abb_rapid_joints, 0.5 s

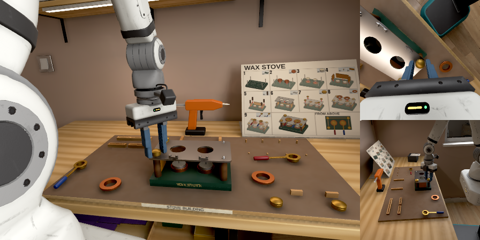R joints -4 19 135 0 26 129, 421 22 104, 0 0 -100, -82 57 0, 31. Torso joints 587. Base. Camera -13 -204 329, 90 33 -30, 32 -94 -6
MoveAbsJ [-3.6,18.9,135.0,-0.2,26.3,128.5], vmax, fine, tool0;
g_MoveTo 30.7;
Set_torso [586.7];
Set_base [0.0,0.0,0.0];

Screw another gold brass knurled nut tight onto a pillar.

MoveAbsJ [-3.4,18.9,135.2,0.2,26.0,60.5], vmax, fine, tool0;
Set_base [-0.1,0.0,0.0];
